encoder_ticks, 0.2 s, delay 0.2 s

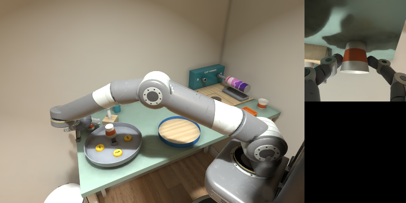R joints -33 59 5 56 -76 78 -10, 796 290 41, 53 -48 -70, 67 74 0, 45, tips 0 -36 176, 30 123 159, 0 32 178, -30 121 160. Torso joints 630. Base. Camera 3 535 614, 63 -58 -52, -70 -71 -5
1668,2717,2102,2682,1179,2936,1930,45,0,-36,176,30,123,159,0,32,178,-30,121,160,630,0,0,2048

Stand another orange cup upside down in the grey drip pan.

1663,2673,2093,2661,1192,2985,1856,30,0,-34,175,30,118,163,0,30,177,-30,116,164,630,0,0,2048
